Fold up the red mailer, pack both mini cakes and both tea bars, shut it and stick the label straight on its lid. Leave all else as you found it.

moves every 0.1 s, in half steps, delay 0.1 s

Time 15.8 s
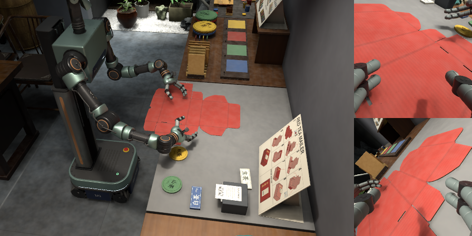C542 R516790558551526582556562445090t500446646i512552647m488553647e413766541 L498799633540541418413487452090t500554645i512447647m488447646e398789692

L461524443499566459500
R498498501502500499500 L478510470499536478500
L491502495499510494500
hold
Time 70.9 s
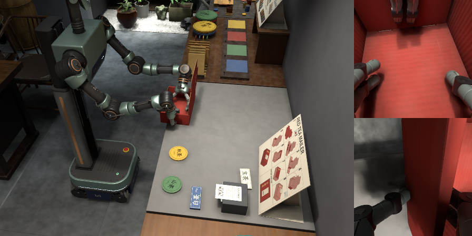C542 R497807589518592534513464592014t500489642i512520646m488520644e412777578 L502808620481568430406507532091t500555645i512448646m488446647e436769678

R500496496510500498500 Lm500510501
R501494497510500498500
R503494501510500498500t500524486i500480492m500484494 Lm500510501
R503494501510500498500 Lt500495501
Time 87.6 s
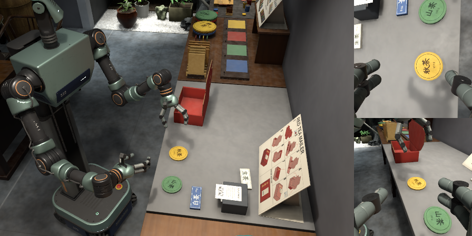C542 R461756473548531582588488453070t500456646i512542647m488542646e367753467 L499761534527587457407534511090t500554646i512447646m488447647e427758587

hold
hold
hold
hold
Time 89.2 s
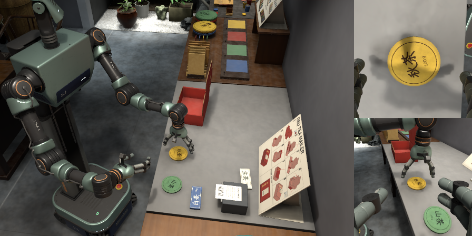C542 R461757472548531582588488453070t500456646i512542647m488542646e367753467 L502798528500600500405500532126t500575645i512426647m488426647e436746573

hold
L498530505t500494501i500505500m500505500
L499562507
L497566508t500495500i500504500
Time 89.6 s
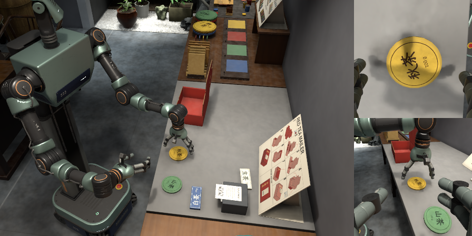C542 R460757472548531582588488453070t500456646i512542647m488542646e367753467 L502804529500600500405500532123t500570646i512431647m488431647e436746574

L500544504t500497499i500503499m500503499
L499520503t500497501i500503501m500502501
Lt500484504i500513503m500512503
Lt500498501i500503501m500502501
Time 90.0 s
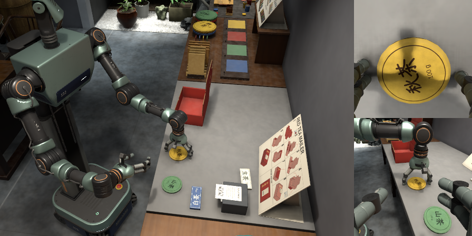C542 R460756473548531582588488453070t500456646i512542647m488542646e367753467 L502810529500600500405500532115t500567647i512435648m488434648e436747574

Lt500490502i500508501m500508501
Lt500483501i500513501m500513501
Lt500480502i500514502m500515502
L497502503t500483501i500512501m500513501
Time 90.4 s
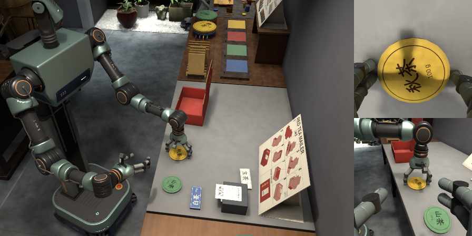C542 R460756472548531582588488453070t500456646i512542647m488542646e367753467 L502809529500600500405500532094t500556648i512445649m488444649e437746574

L497494503t500489500i500508500m500508500
L497480503i500509500
L499452503t500489499i500511499m500509499
L501426502497496499500t500487499i500512499m500510499
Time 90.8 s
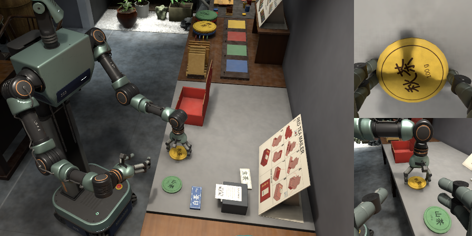C542 R461757472548531582588488453070t500456646i512542647m488542646e367753467 L502805529500600500405500532093t500556647i512445648m488445648e436747574

L511416504486478493500
L521418513472460491500t500484499i500513500m500511500
L527426547465458489500
L529432579463470490500
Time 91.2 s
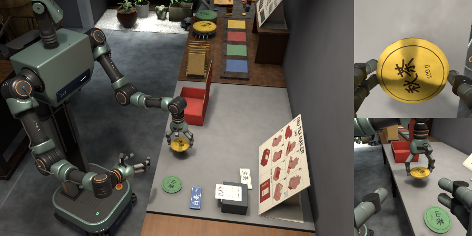C542 R460757472548531582588488453070t500456646i512542647m488542646e367753467 L507787535510598482401511506093t500556646i512446647m488446647e435751581

L519446606472494491500
L506460618483516490500
L497474622493534490500
L490482625500546489500
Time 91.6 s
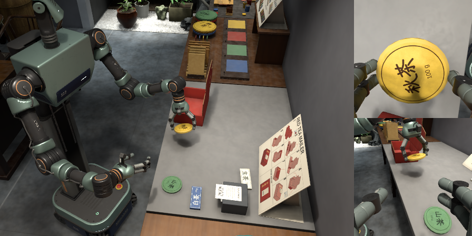C542 R461756473548531582588488453070t500456646i512542647m488542646e367753467 L508780555513594470403518514093t500556646i512446647m488446647e436758607

L485486623507554490500
L484488621510558493500
L487488622514560496500
L489488623516560497500
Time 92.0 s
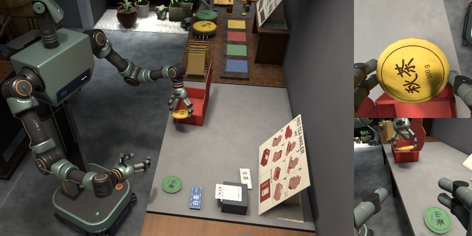C542 R461756473548531582588488453070t500456646i512542647m488542646e367753467 L505778583506596473420521557093t500556646i512446647m488446647e438752635

L499488621517556499500
L510488620517550499500
L527488619515540500500
L540492614515528500500
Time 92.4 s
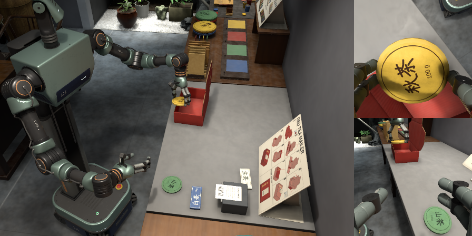C542 R461756473548531582588488453070t500456646i512542647m488542646e367753467 L507776605499598482441514580093t500556646i512446647m488446647e441740654

L554500607517512499500
L563514597516496497500
L570534583519478498500
L567548567522466499500
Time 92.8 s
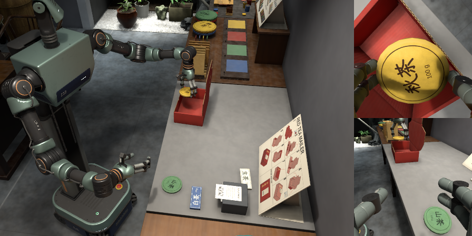C542 R461756473548531582588488453070t500456646i512542647m488542646e367753467 L521781628499600495439504579093t500556646i512446647m488446647e445735654

L540538537515472500500
L514516511
hold
hold
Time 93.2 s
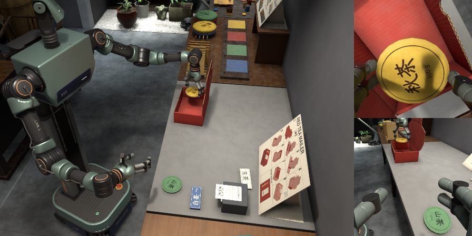C542 R461757473548531582588488453070t500456646i512542647m488542646e367753467 L525785631499600499432500573093t500556646i512446647m488446647e448737649

L497496499
hold
R498500496
hold
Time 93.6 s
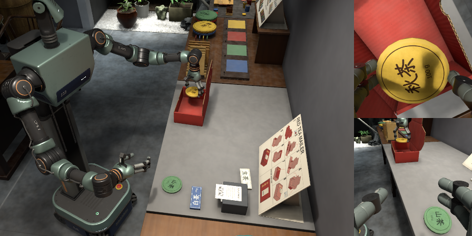C542 R461757473548531582588488453070t500456646i512542647m488542646e367753467 L525785631500600500432500573093t500556646i512446647m488446647e448737648

R497498497
hold
hold
hold
L501524502
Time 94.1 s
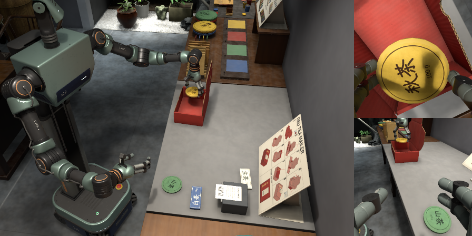C542 R461757472548531582588488453070t500456646i512542647m488542646e367753467 L526785631500600500432500573093t500556646i512446647m488446647e448737648

L505552502500502500500
L503572501
L500576500
L496572500
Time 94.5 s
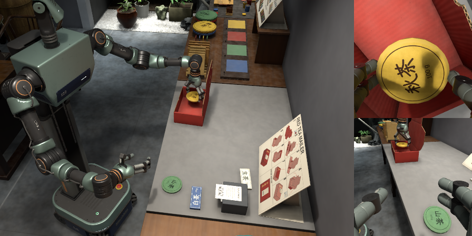C542 R461757472548531582588488453070t500456646i512542647m488542646e367753467 L526798632499600500432500574093t500556646i512446647m488446647e448740644

R496498500 L497556499
L498540501501500497500
L497526499
hold
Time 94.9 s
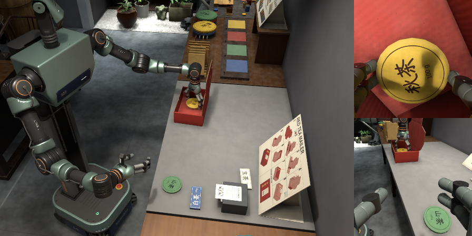C542 R461757472548531582588488453070t500456646i512542647m488542646e367753467 L526808632500600500433500574093t500556646i512446647m488446647e447743641

L497500499
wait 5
L497496499
hold
hold
L497498499t500492500i500506500m500505500
Lt500499500i500500501m500500501
Lt500501500i500498500m500498500
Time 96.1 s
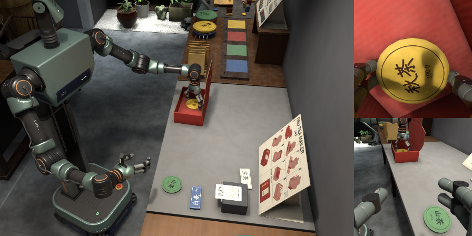C542 R461757472548531582588488453070t500456646i512542647m488542646e367753467 L526809631500600500433500574094t500556646i512445647m488445647e447743641

Lt500503500i500497500m500497500
Lt500504500i500497500m500497500
Lm500497500
Li500499500
Lm500498500
hold
Lm500499500
L497490499
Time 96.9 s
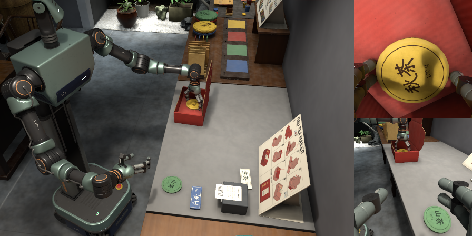C542 R461757472548531582588488453070t500456646i512542647m488542646e367753467 L526809631500600500433500574103t500561646i512441647m488440647e447743640

L497476499
L498450501t500501500m500501500
L496424502i500499499m500500499
L496404502
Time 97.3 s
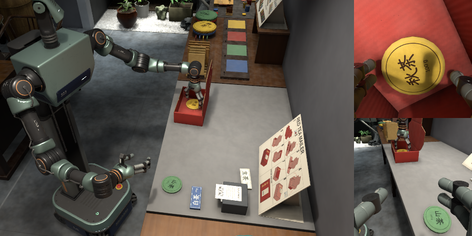C542 R461757472548531582588488453070t500456646i512542647m488542646e367753467 L526800631500600500433500574103t500561646i512441647m488441647e447741644

L496392502
L490410474501504502500i500499500
L476450426502512505500
L465484387505516506500
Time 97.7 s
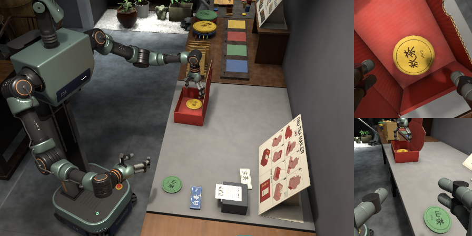C542 R460757473548531582588488453070t500456646i512542647m488542646e367753467 L523783622499600501437498577104t500562646i512440647m488441647e449739644

L463492372506516504500
L468492374504512500500
L476494377501510497500
L482498377499508494500
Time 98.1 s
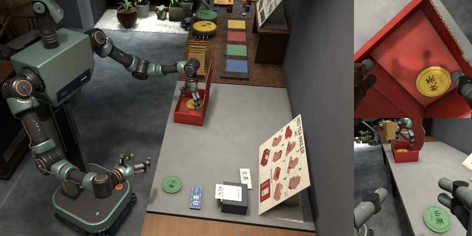C542 R461757472548531582588488453070t500456646i512542647m488542646e367753467 L519782599499600504443496582104t500562646i512440647m488440647e448747625

L484502376499506494500
L478508376501504497500
L470514378503502503500
L462524381505500506500
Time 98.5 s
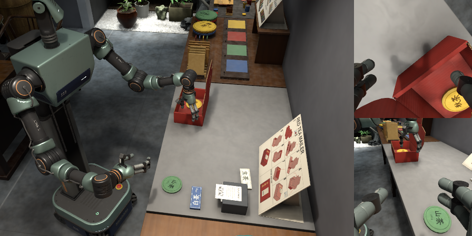C542 R461757472548531582588488453070t500456646i512542647m488542646e367753467 L515784573500600505445496584104t500562646i512440647m488440647e446750603

L455530384506500508500
L455536389504498505500
L459540389500494500500
L462542390493488494500
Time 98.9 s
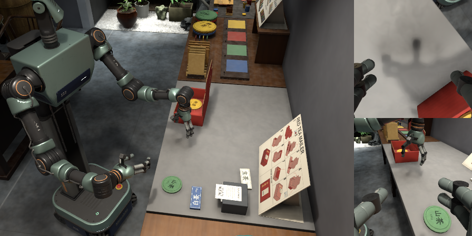C542 R460757472548531582588488453070t500456646i512542647m488542646e367753467 L507792550497600508444491582104t500562646i512440647m488440647e440749583

L457540388486480493500
L464530413486478493500
L482512460492488497500
hold
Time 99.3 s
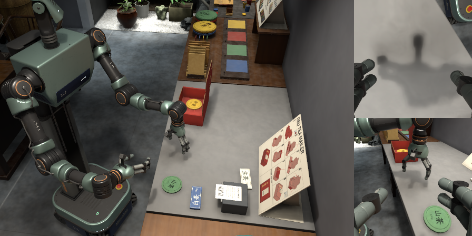C542 R460757472548531582588488453070t500456646i512542647m488542646e367753467 L501798532500600501434499575104t500562646i512440647m488440647e434748575

hold
hold
hold
hold
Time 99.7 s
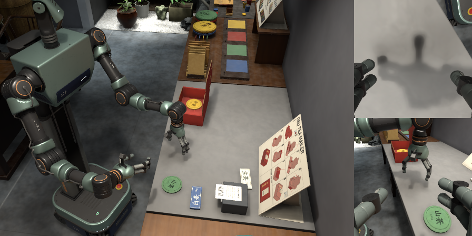C542 R460757472548531582588488453070t500456646i512542647m488542646e367753467 L501798532500600500434500575104t500562646i512440647m488440647e434748575

R497496503 L498498505
hold
R500498504
hold
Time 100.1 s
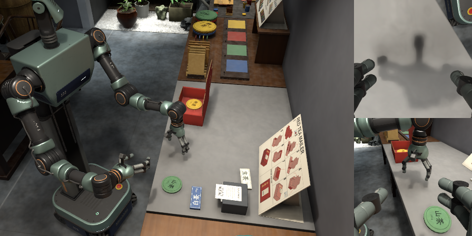C542 R460757472548531582588488453070t500456646i512542647m488542646e366753467 L501798532500600500434500575104t500562646i512440647m488440647e434749575

hold
B500499500
B503493500
B507482500
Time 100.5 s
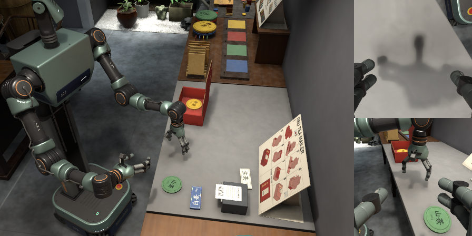C542 R460756472548531582588488453070t500456646i512542647m488542646e366753466 L501798532500600500434500575104t500562646i512440647m488440647e434749574

B513468500
B518455501
B522446501
B523442501
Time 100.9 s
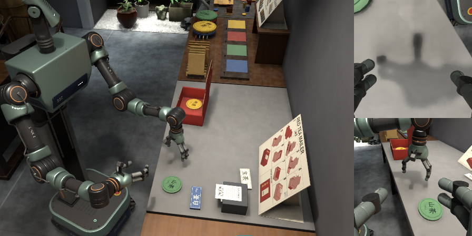C542 R459757454548531582588488453070t500456646i512542647m488542646e365753448 L499798514500600500434500575104t500562646i512440647m488440647e432748557

B523440500
B522442500
B520449500
B517458501
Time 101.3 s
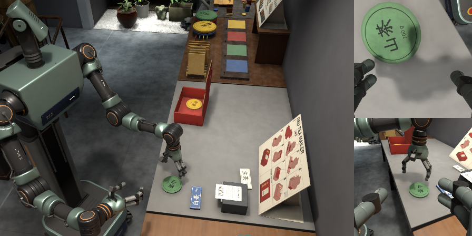C542 R455757426548531582588488453070t500456646i512542647m488542646e362753424 L495798486500600501434500575104t500562646i512440647m488440647e429749532

B513469501
B507482500
hold
hold
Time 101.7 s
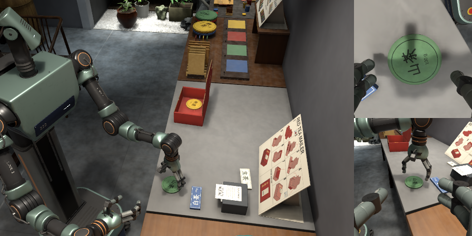C542 R455757419548531582588488454070t500456646i512542647m488542646e361753414 L495798479500600501434499575104t500562646i512440647m488440647e428749523

hold
hold
hold
hold
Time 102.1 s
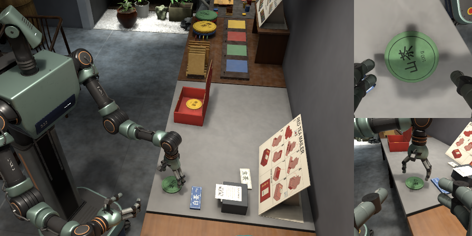C542 R455757420548531582588488454070t500456646i512542647m488542646e361753415 L495798480500600500434500575104t500562646i512440647m488440647e428749523

hold
hold
hold
hold
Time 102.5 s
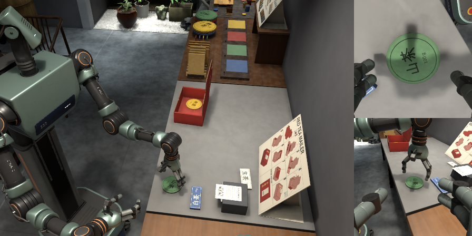C542 R455757420548531582588488454070t500456646i512542647m488542646e361753414 L495798480500600500434500575104t500562646i512440647m488440647e428749523

L498496496t500503500i500496500m500496500
L499496492t500512500i500488500m500487500
L499496492t500513500i500488500m500486500
Li500491500
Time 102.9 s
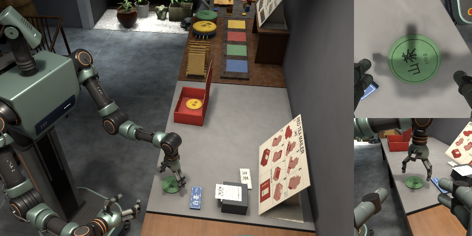C542 R455757420548531582588488454070t500456646i512542647m488542646e361753414 L495798479500600500434500575125t500572646i512430647m488429647e429748522

hold
hold
L496530506t500495500i500505500m500505500
L492562508
L494566507t500495500i500505500m500505500
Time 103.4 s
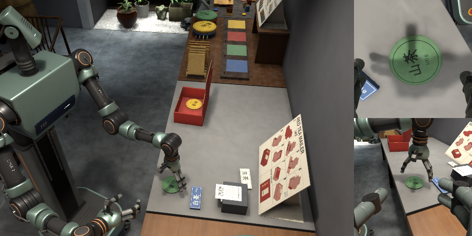C542 R455757420548531582588488454070t500456646i512542647m488542646e361753414 L494804479499600500434499575124t500571646i512430647m488430647e428749523

L499542503t500496500i500504500m500504500
L499520503t500498501i500502501m500502501
Lt500493502i500505501m500506501
Lt500501500i500501500m500501500
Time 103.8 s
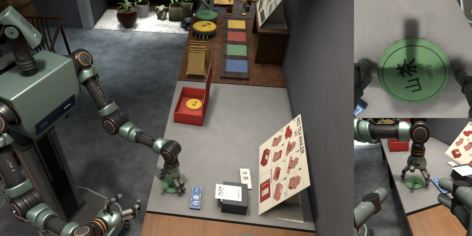C542 R455757420548531582588488454070t500456646i512542647m488542646e361753414 L494810479500600500434500575117t500568646i512433647m488433647e428749523

Lt500494501i500506501m500506501
Lt500488502i500510502m500510502
Lt500484502i500513502m500513502
L497502503t500485502i500512502m500512502
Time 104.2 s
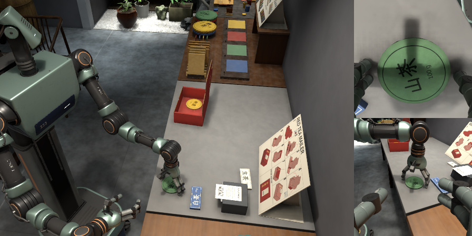C542 R455757420548531582588488454070t500456646i512542647m488542646e361753414 L494809479500600500434500575103t500561647i512440648m488441648e428749523

L497494503t500488501i500510501m500509501
L497480503t500489500i500508500m500508500
L499452503i500508500m500508500
L504430509497496497500t500489499i500509499m500509499
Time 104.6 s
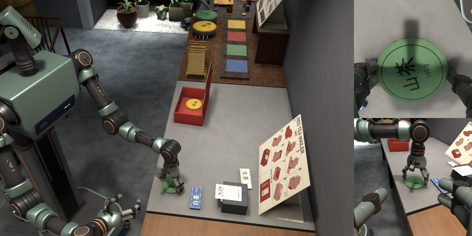C542 R455757420548531582588488454070t500456646i512542647m488542646e361753414 L494807479500600500434500575094t500556648i512445649m488445649e427749523

L522434545488478492500t500487499i500511499m500511499
L542452589480458489500t500486499i500512499m500512499
L549462614475452489500t500484500i500513500m500513500
L541462622476458491500
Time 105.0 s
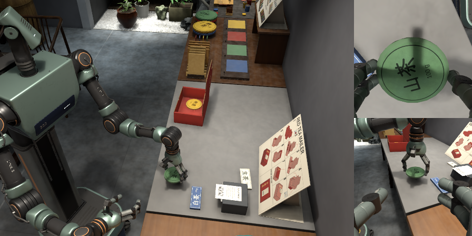C542 R455757420548531582588488454070t500456646i512542647m488542646e361753414 L500795490507599491421511561093t500556646i512446647m488446647e428755537

L526462626479468496500
L510464625483480501500
L500470623490490507500
L494476625495496513500
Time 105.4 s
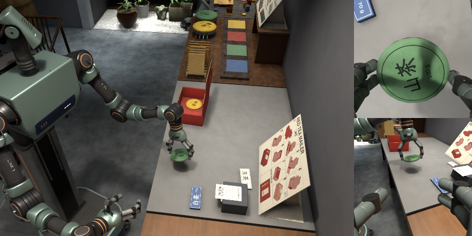C542 R455757420548531582588488454070t500456646i512542647m488542646e361753414 L505788516512597479411520541093t500556646i512446647m488446647e431757566

L496482629498500521500
L497486631500502524500
L503484630500498524500
L507484628500494524500
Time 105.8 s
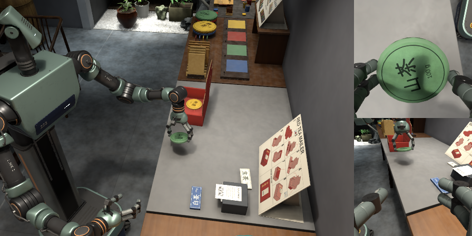C542 R455757420548531582588488454070t500456646i512542647m488542646e361753414 L504785542498598478409508540093t500556646i512446647m488446647e435746591

L514480625499490522500
L518478623500486520500
L523478625500478515500
L524480623501472513500
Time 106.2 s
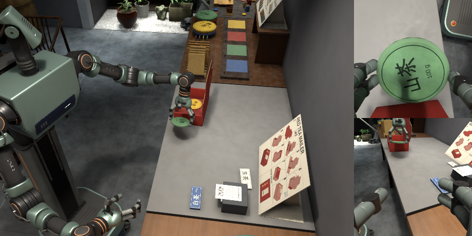C542 R455757420548531582588488454070t500456646i512542647m488542646e361753414 L507781568485596477406494532093t500556646i512446647m488446647e439734604

L527484624506462508500
L528492621513454505500
L529506603522446499500
L531516580531442495500
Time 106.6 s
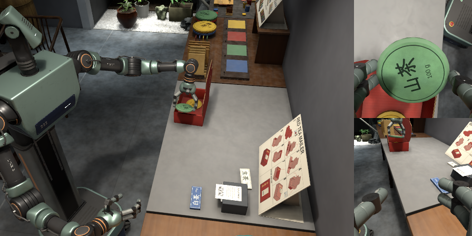C542 R455757420548531582588488454070t500456646i512542647m488542646e361753414 L513779594486596477401487504093t500556646i512446647m488446647e441726609

L534522553537442490500
L536522526537448486500
L523514507525468487500
L508502499512488492500
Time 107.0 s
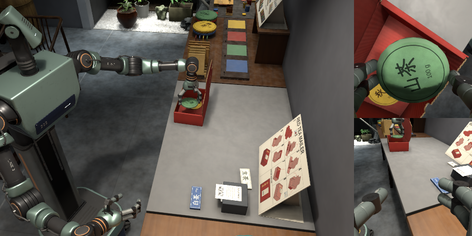C542 R455757420548531582588488454070t500456646i512542647m488542646e361753414 L520784604498600497407497464093t500556646i512446647m488446647e441728606

hold
hold
hold
hold
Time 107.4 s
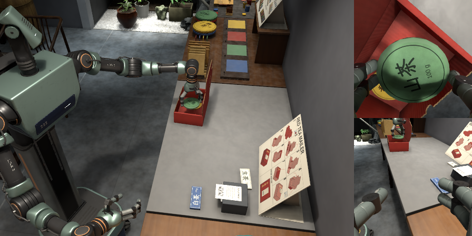C542 R455757420548531582588488454070t500456646i512542647m488542646e361753414 L521785604500600500407500462093t500556646i512446647m488446647e441728606

R497498497 L497498497
R497498497 L496498495
hold
hold
hold
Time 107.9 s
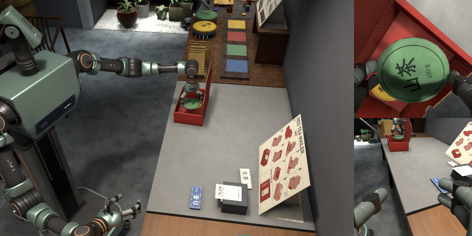C542 R455757420548531582588488454070t500456646i512542647m488542646e361753414 L521785604500600500407500462093t500556646i512446647m488446647e441728606

L495522504
L493550510
L492572508
L496578502
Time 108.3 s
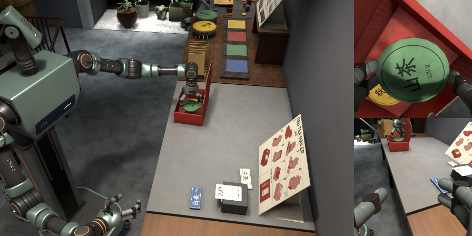C542 R455757420548531582588488454070t500456646i512542647m488542646e361753414 L520794605500600500407500462093t500556646i512446647m488446647e440731604

L497574499
L497560499
L497540499499498498500
L497522499
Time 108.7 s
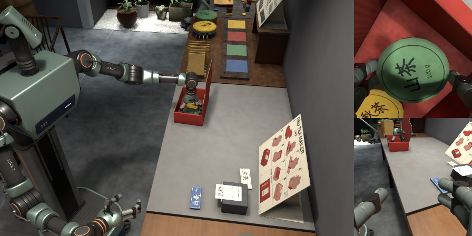C542 R455757420548531582588488454070t500456646i512542647m488542646e361753414 L520808605500600500408500462093t500556646i512446647m488446647e442735598

L497508499
hold
R497500499 L496500500
hold
